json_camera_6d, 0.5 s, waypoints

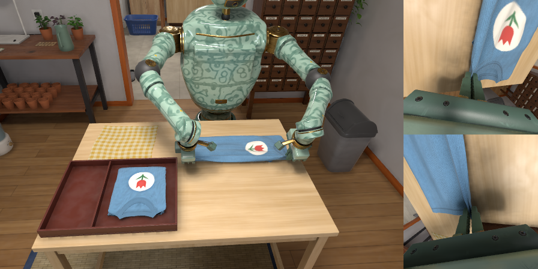R -53 90 1036, -4 49 87, 5 87 -48, 6. L 339 84 1049, -4 49 87, -6 -87 49, 4. Base. Camera 1479, 2 -80 -60
{"right": {"position": [-0.053, 0.090, 1.036], "rotation": [0.998, -0.026, 0.057, 0.050, 0.874, -0.484], "gripper": 0.006}, "left": {"position": [0.339, 0.084, 1.049], "rotation": [-0.998, 0.029, -0.063, -0.056, -0.870, 0.491], "gripper": 0.004}, "base": [0.000, 0.000, 0.000]}

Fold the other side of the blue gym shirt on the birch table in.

{"right": {"position": [-0.052, 0.090, 1.030], "rotation": [0.998, -0.018, 0.068, 0.052, 0.845, -0.533], "gripper": 0.035}, "left": {"position": [0.339, 0.085, 1.045], "rotation": [-0.998, 0.030, -0.063, -0.059, -0.848, 0.526], "gripper": 0.035}, "base": [0.000, 0.000, 0.000]}
